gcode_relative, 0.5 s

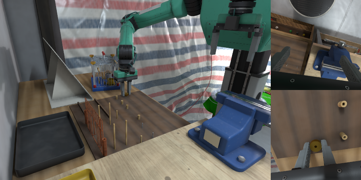R 459 -314 25, 0 1 -100, 100 -9 0, 24. L 323 100 283, 0 0 -100, 0 100 0, 110. Base. Camera 911 373 387, -55 -74 -39, -81 59 2

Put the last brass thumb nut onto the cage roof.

T1 G91 G1 X-1.2 Y-4.6 Z30.7 A-0.1 B0.0 C15.0 S13.5
